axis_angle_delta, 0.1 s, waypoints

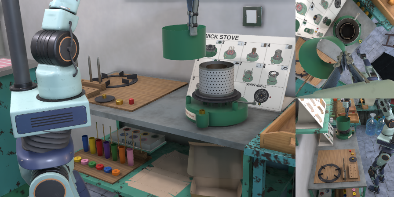R 527 119 1193, -1 2 -100, 0 -100 -2, 1. Base. Camera -43 -1182 1408, 27 91 -31, 95 -30 -5

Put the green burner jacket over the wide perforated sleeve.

position: 3.8 -6.6 1.4; rotation: -0.88 -0.44 0.17 1.2; gripper: 0.0
base: 0.0 0.0 0.0
